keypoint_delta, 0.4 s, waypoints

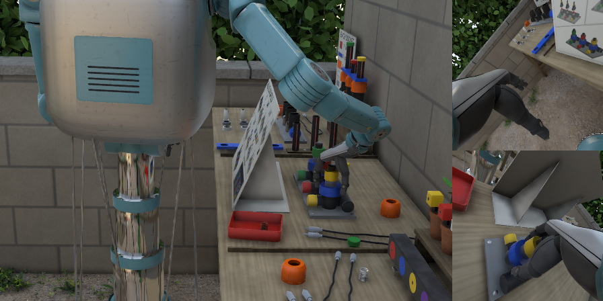R 297 600 1567, 0 100 0, -70 0 72, 64, tips 15 7 125, 22 86 125, 4 86 125. L -152 576 1810, 0 100 0, -13 0 -99, 96, tips 15 12 123, 21 -106 124, 4 -106 125. Base. Camera 670, 1 31 95, 100 -2 0

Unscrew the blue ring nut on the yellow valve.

R500500500454499490544499510t500506500i500495500m500493500 L500500500
